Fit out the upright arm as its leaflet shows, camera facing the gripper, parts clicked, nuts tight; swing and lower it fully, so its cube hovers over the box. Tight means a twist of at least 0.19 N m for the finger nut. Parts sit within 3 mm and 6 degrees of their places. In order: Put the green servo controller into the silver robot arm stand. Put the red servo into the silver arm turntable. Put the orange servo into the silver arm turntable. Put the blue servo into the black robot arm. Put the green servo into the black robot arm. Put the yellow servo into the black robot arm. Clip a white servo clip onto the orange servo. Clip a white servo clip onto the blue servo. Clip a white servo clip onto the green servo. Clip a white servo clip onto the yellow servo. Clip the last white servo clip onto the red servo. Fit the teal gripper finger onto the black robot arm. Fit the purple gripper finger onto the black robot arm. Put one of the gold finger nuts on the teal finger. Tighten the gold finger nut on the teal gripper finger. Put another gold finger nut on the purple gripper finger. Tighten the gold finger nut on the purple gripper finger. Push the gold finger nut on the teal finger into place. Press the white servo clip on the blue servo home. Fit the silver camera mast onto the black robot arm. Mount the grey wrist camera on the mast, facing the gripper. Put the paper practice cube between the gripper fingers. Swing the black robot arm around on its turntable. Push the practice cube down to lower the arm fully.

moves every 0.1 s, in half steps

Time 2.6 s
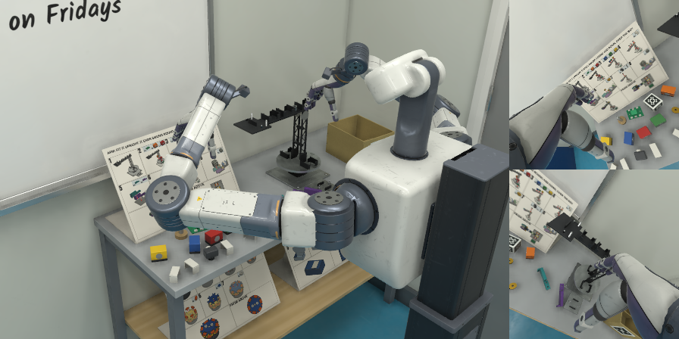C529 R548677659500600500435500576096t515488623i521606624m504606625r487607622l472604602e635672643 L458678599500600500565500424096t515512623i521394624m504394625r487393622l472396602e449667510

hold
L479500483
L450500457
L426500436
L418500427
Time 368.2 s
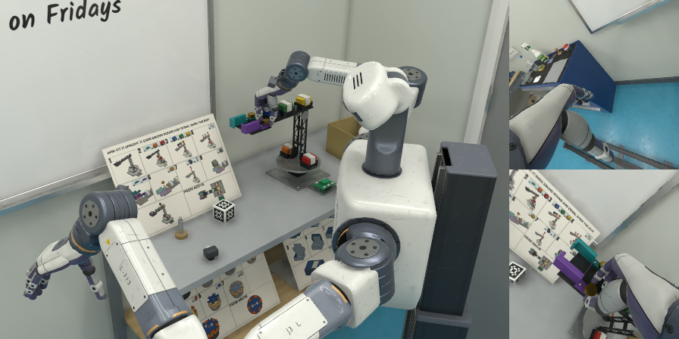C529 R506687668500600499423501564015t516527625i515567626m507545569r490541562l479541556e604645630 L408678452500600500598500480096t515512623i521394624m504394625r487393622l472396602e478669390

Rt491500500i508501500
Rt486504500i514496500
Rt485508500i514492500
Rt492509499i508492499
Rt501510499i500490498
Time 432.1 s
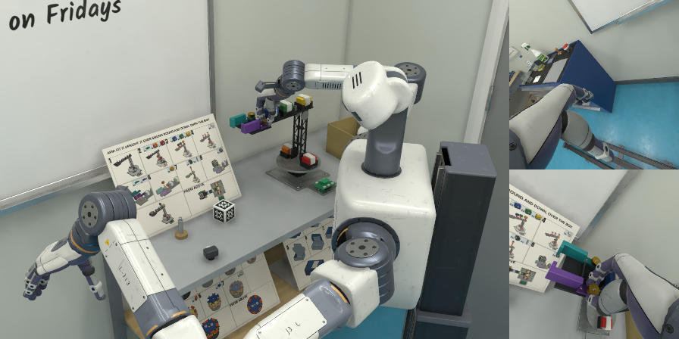C529 R505688667494600506452492587014t512532623i524557625m509564625r490543556l478542551e604642630 L408678452500600500598500480096t515512623i521394624m504394625r487393622l472396602e478669390

R505498504500504500500
hold
Rt511533485m495479489
hold
R505500504500506500500t512533485i497488495
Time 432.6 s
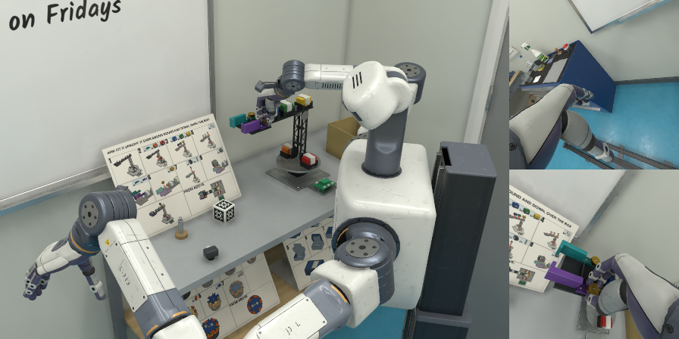C529 R506688667494600506453492588012t513533623i525559625m502561624r490543556l478542551e603643630 L408678452500600500598500480096t515512623i521394624m504394625r487393622l472396602e478669390

R502500503498516501500i496486495m502484493
R502498503498520501500
Ri496484494
R502500503
hold
hold
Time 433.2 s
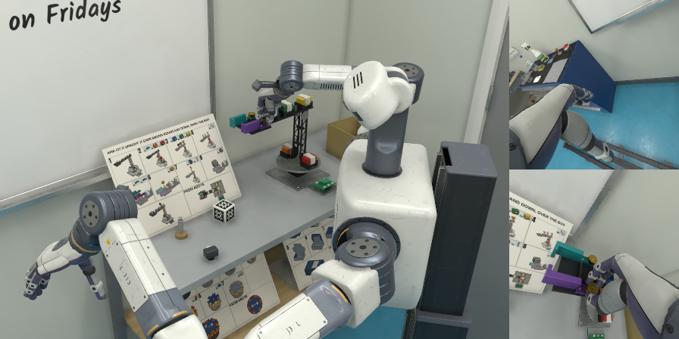C529 R506688667494600506461492592013t514533623i526559625m504562625r490543556l478542551e602643631 L408678452500600500598500480096t515512623i521394624m504394625r487393622l472396602e478669390

R499500503502494499500t508525490i496487495m501487494
R499500503502486499500t503509498i498496499m500496499
R501500502502480499500t500499500i500501500m500501500
R501500502501480497500t500497500i500503500m499503500
R501500502501480497500t500496500i500505500m500505500
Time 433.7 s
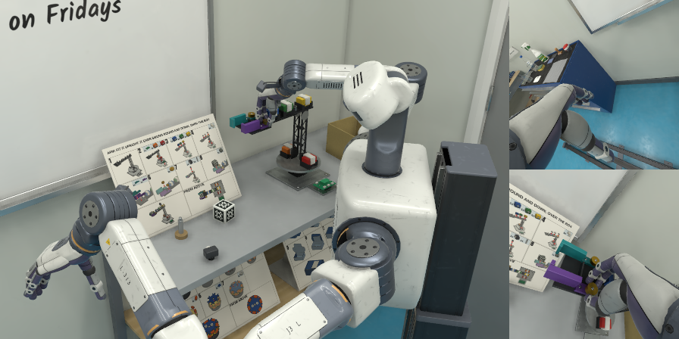C529 R506688667494600506449492586018t514530624i526562626m504564625r490543556l478542551e604642629 L408678452500600500598500480096t515512623i521394624m504394625r487393622l472396602e478669390

R501500502502476499500t500493500i499510499m501509500r500500503l500499504
R500502500502456499500t501493500i498508499m502507500r500499504l500499503
R500502500502432496500t501496500i498504499m502502500r500498507l501498506
R501500502504418495500t501500500i499500500r499499504l500500503
R501498502505422497500r499501504l500500503e510526501
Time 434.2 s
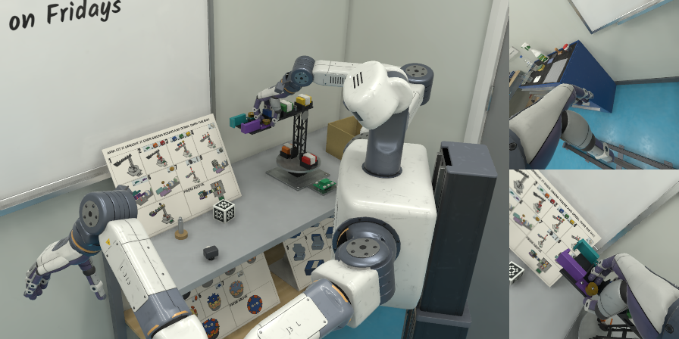C529 R506688668494600506415492552031t515524624i524570625m506569625r490541562l478540556e608642627 L408678452500600500598500480096t515512623i521394624m504394625r487393622l472396602e478669390

R500498500504448499500r500500502l500500502
R499500498502476499500r500500502
R500500500
R500500500500500500500r500499501l500500501
Rr500499501
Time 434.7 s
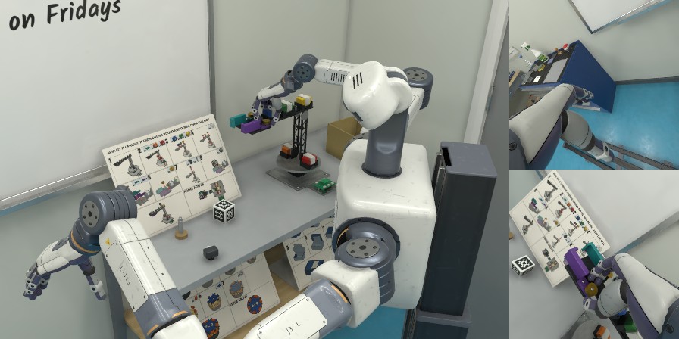C529 R506688668494600506407492537030t515525624i524569625m506569625r490541565l478540558e608645628 L408678452500600500598500480096t515512623i521394624m504394625r487393622l472396602e478669390

hold
Rt500504500i500496500m500496500r500500501l501499501
Rr500500501
R501498502
Rt500503500i500496500m500496500
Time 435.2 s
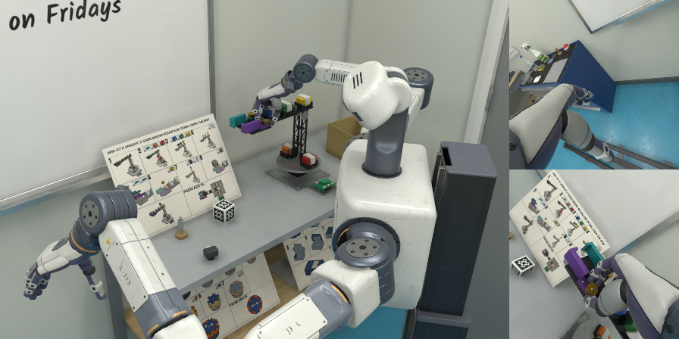C529 R506688668494600506407492537022t515528624i524565625m506565625r490540566l479539560e609645628 L408678452500600500598500480096t515512623i521394624m504394625r487393622l472396602e478669390

Rt500503500m500496500
Ri500496500
Rt500499500i499500500m500501500
Rt501513496i499494498m500495498r500500499l500500499
Rt503527489i498487495m500488494r500500497l500500497
Rt504537483i497481493m499482492l501500497
Rt504534484m499484492r500500497
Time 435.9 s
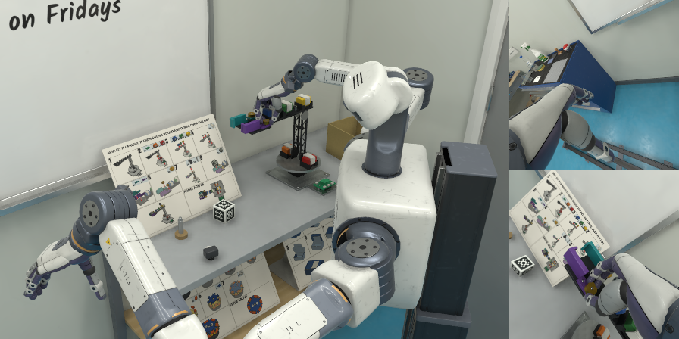C529 R506688668494600506408492537015t515532623i524563625m506561624r490540563l479539557e609645627 L408678452500600500598500480096t515512623i521394624m504394625r487393622l472396602e478669390

Rt505534484i497481493m499484492r500500497l501501497
R500500500500506500500
R500500500498520501500r500500497
R499500498499530503500r500500497l500500498
R499500498499536503500
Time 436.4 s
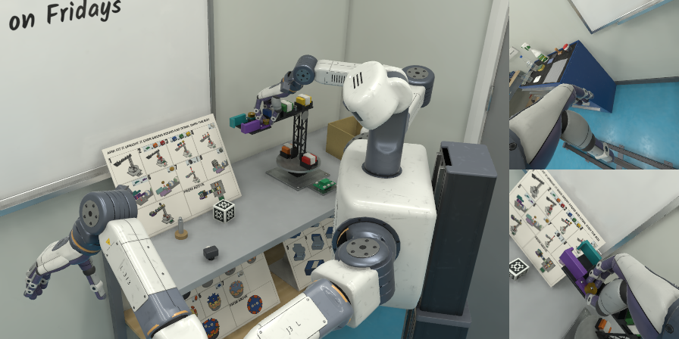C529 R506688668493600506414491550014t513532623i525562625m506561624r490540559l479540554e609644627 L408678452500600500598500480096t515512623i521394624m504394625r487393622l472396602e478669390

R499500498498536501500r500501497l500500498
R500500500497536502500
R500500500497536502500t510534484m499483492l500501499
R500500500499536503500
R501500502498528501500t513534484m499482491r500501499l500501499
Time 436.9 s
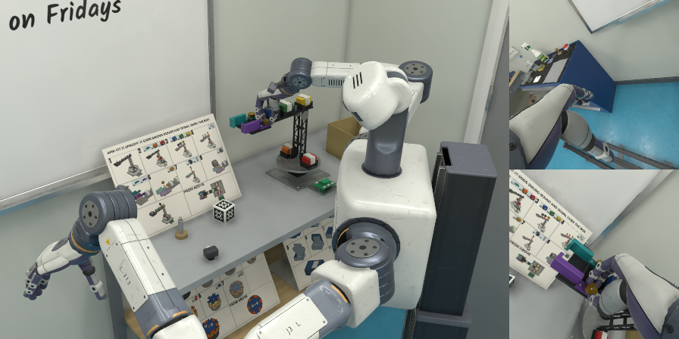C529 R506688668494600507433491573013t509533623i525560625m505561624r490541557l478541552e607641627 L408678452500600500598500480096t515512623i521394624m504394625r487393622l472396602e478669390

R500500500498516501500
hold
R497498499t515533484i495481492m500486494r499501499l500501499
hold
R497498499500502500500
R496500498500508500500
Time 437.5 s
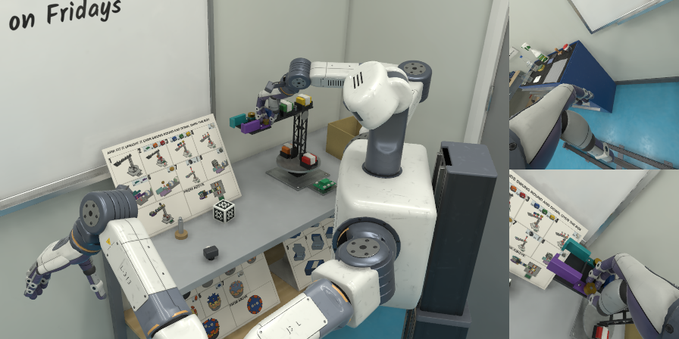C529 R507688668494600506437491577011t510534623i526561625m506559624r490542556l478542551e607640627 L408678452500600500598500480096t515512623i521394624m504394625r487393622l472396602e478669390

R496500498498516501500t516534483r500501500
R496500498498520501500
R496500498498520501500
R496500498498514501500t517534483i495480491
hold
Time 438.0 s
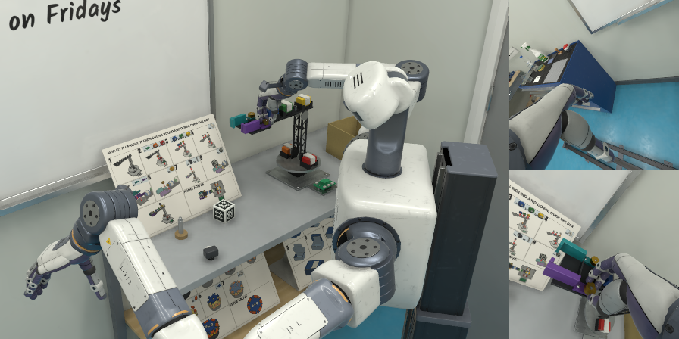C529 R507688668494600506448492585011t509534623i526561625m506558624r490543556l478542550e605640628 L408678452500600500598500480096t515512623i521394624m504394625r487393622l472396602e478669390

Rt519534482i494479491
hold
hold
R499500498
Rt519535482m499488494
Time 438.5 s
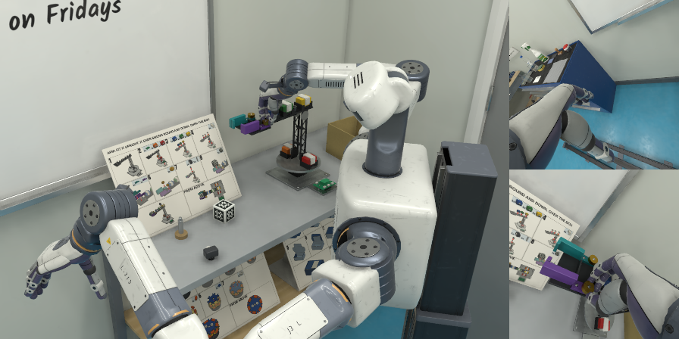C529 R508688669494600506448492585007t515535623i522564626m506549620r490543556l478542550e605640628 L409678453500600500598500480096t515512623i521394624m504394625r487393622l472396602e478669390

Ri498477490m500495498
R491498497t514531484i498477490m500500499
hold
Ri497475489m500499499
R488498496500498500500t511525489i499481493m500500501
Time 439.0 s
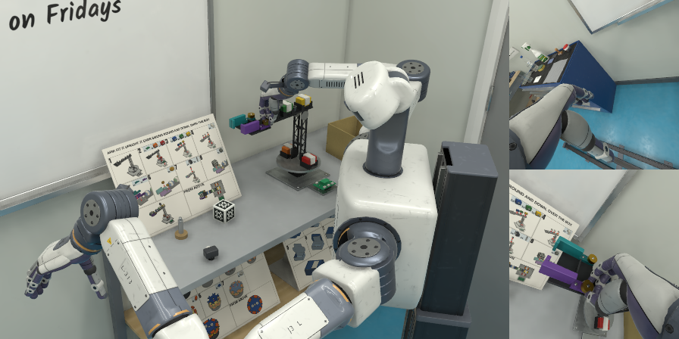C529 R508688669494600506448492585005t516535623i525564625m505546617r490543556l478542550e605640628 L409677453500600500598500480096t515512623i521394624m504394625r487393622l472396602e478669390

R487498494500490500500t504510497i499493498m500500501
R486498493501478502500t499499500i498501500m500502501
R488496493503472501500t500498500i499503500m500504500
R491498494502472499500t502497499i499505500m500506500
R492500496500476500500t502492500i499509500m501519505r500500503l500499501
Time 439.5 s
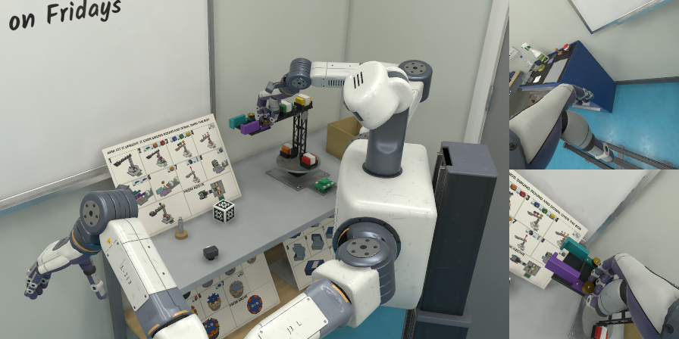C529 R507688668494600506434491575012t515531623i521568626m505547616r490543556l478542550e607640627 L409678452500600500598500480096t515512623i521394624m504394625r487393622l472396602e478669390

R492500496500482500500t502490501i501508500m501525508r500497506l501498505
R492498496500488500500t500493502i502502500m501530510r500498504l500498504
R493500497t499498501i502497500m501517505r500498506l501498506
R493484504500494500500m500502501r500499505
R491468511500492500500m500495500l501500504
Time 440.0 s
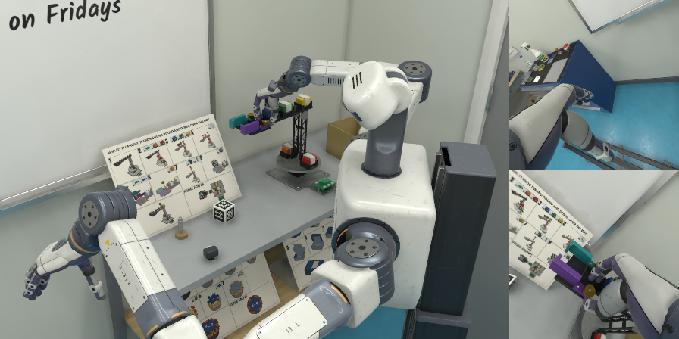C529 R505686668494600506428491569034t515524624i524571626m506574626r490540564l479539558e607640627 L408678452500600500598500480096t515512623i521394624m504394625r487393622l472396602e478669390

R477468527502484499500m500494500r500500502l500500502
R462480540502476496500m500497500r500500501
R453496548504468495500l500500501
R454508550503468498500
R464524540503474498500
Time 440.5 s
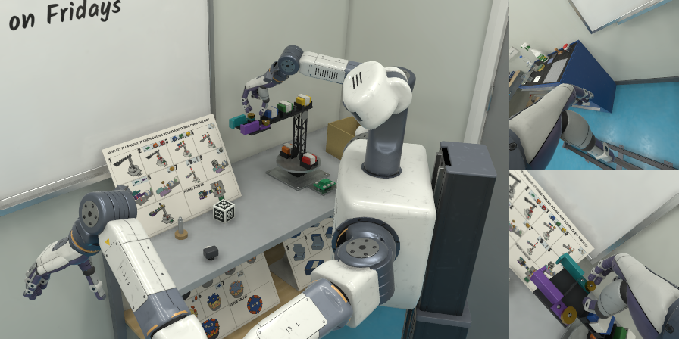C529 R496684678495600507415492551032t515524624i524570626m506570626r490540566l478539559e597647634 L408678452500600500598500480096t515512623i521394624m504394625r487393622l472396602e478669390

R479534526502484499500
R491528511502492499500
hold
hold
hold
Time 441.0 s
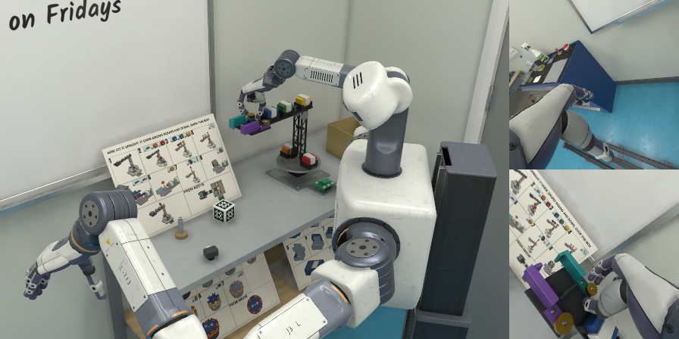C529 R494688681495600507412492547032t515524624i524570626m506570626r490540566l478539560e594649636 L408678452500600500598500480096t515512623i521394624m504394625r487393622l472396602e478669390

hold
R499502503t500505500i500494500m500495500
hold
R499502503i500494500m500494500
Rt500504500i500494500m500494500
Rt500504500i500498500m500494500
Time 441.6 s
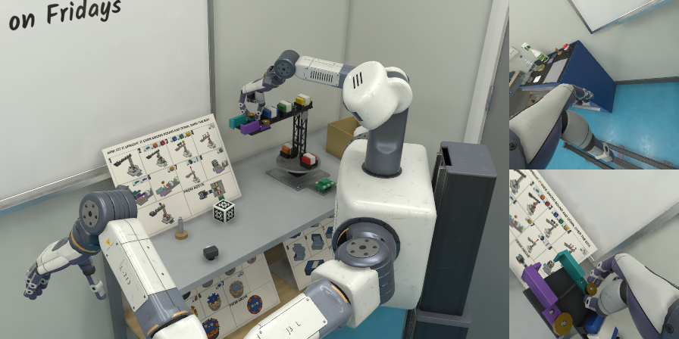C529 R494688681495600507412492547020t515529624i524564626m506564626r490540566l478539560e594650636 L408678452500600500598500480096t515512623i521394624m504394625r487393622l472396602e478669390

Rt500504500m500494499
Rt501507498i499494498m500496498
Rt502519493i498487496m499491495r500500497l501500498
Rt503525490i498484494m499488493
Ri498485495r500500497l501501497
Rt503525491i497485495m500488495r500500497l501500497
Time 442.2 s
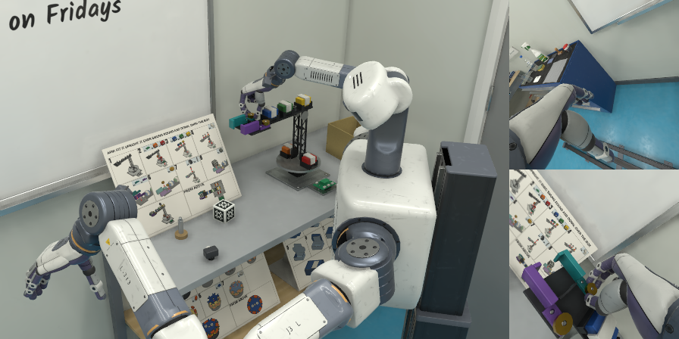C529 R494688681495600507412492547015t515532624i525562625m506561625r490540563l479540557e594650636 L408678452500600500598500480096t515512623i521394624m504394625r487393622l472396602e478669390

R500498500501502502500t503525490r500500497
R500498500499512503500t503526490i496485495m500487495r500500497l500500498
R500498500499524503500t504527489i497484494r500500497l500500498
R500498500498532504500m499486494l500500498
R501500502499534503500t505528489i497483494m499486493r500501497l500501498
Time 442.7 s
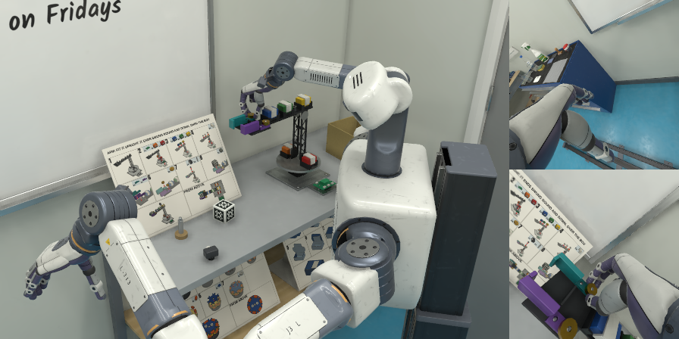C529 R494688681494600507421491560015t512532624i525561626m506561625r490540559l479539553e594649635 L408678452500600500598500480096t515512623i521394624m504394625r487393622l472396602e478669390

R501500502498534501500t507530487i496483493m499485492l500501498
R501500502498534501500t509533485i496482493m500483492
R501498502498534504500t510534484i496481492m500483491r500501499l500501499
R500498500498532504500l500501499
R500498500498520501500r500501499
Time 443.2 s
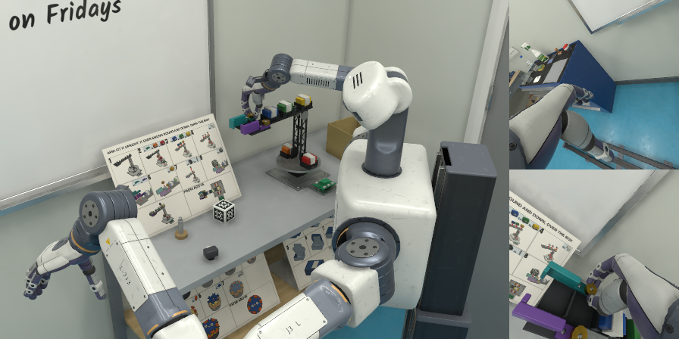C529 R494688681494600507440491580014t509532623i524560625m508561625r490541557l478541551e592649636 L408678452500600500598500480096t515512623i521394624m504394625r487393622l472396602e478669390

R500498500500510500500
Rt514534485m497482491r499501499
hold
hold
R499500498t514534484i496481492m501487493r500501500
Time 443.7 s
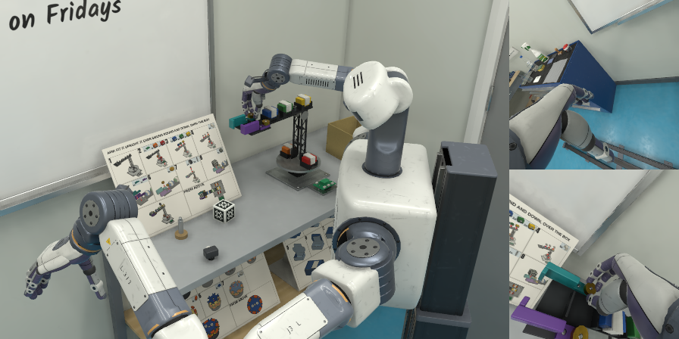C529 R495688682494600507442491581011t511533624i524561626m504556623r490542556l478541551e592649636 L409678453500600500598500480096t515512623i521394624m504394625r487393622l472396602e478669390

R498500497500502500500i496479491m502491495
R498500497498512501500
R495500496498522501500
R495500496498528501500
R495500496499528503500
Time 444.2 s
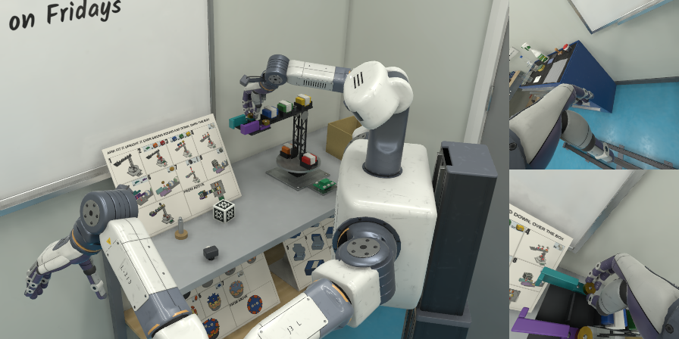C529 R495688682495600507454491589011t511533623i527561626m506557624r490543556l478541551e590650637 L409678452500600500598500480096t515512623i521394624m504394625r487393622l472396602e478669390

R495500496499520503500t514533484i493478491m499489495
hold
Rt517533483i494478490
hold
Rt514533484i500477490m500494497
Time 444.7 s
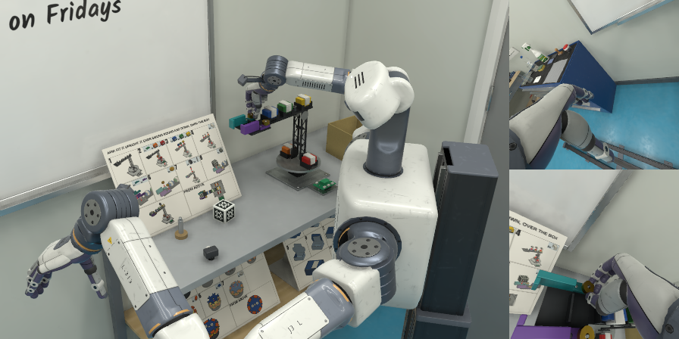C529 R496688682495600508460491591006t514535623i520563626m505548620r490543556l478541551e589651637 L409677453500600500598500480096t515512623i521394624m504394625r487393622l472396602e478669390

R494500499500500500500i500475490m500501501
Rt512532484i500474489m500505503
Rt511530485i498476490m500498498
hold
Rt510528486i504481492m500496497
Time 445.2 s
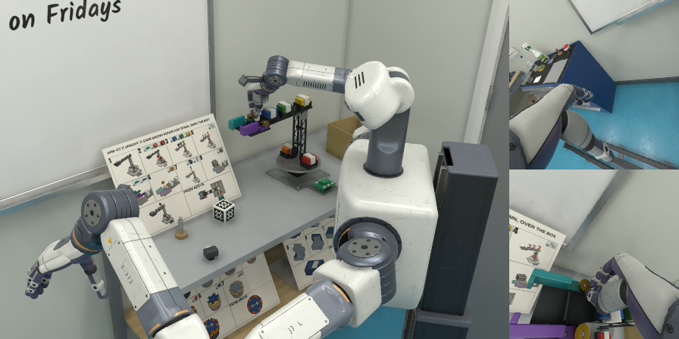C529 R497689682495600508461491592000t516539622i518557624m505547618r490543556l478541551e590650637 L409677453500600500598500480096t515512623i521394624m504394625r487393622l472396602e478669390

Rt509528486i503482492m500496499
Rt503527487i502484494
Rt501516492m500497500
Rt498509496i497490496m500503501r500500501l500500501
Rt498492503i499501499m501514505r500499502l501498503
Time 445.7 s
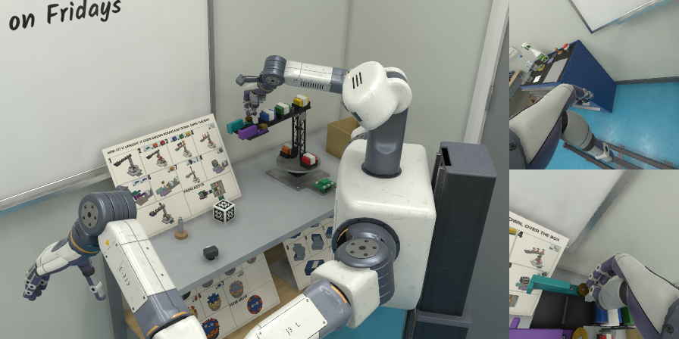C529 R495688681495600508460491591000t517551618i524555624m505545618r490543557l478541551e589651637 L408678452500600500598500480096t515512623i521394624m504394625r487393622l472396602e478669390

Rt498477506i500512501m501518506r500498506l501498504
Rt497473507i500513501m501522507l501498507
Rt498478505m501516504
Rt498485502r500500502
Rt500496500i500502500m500504500r500500502l500500502
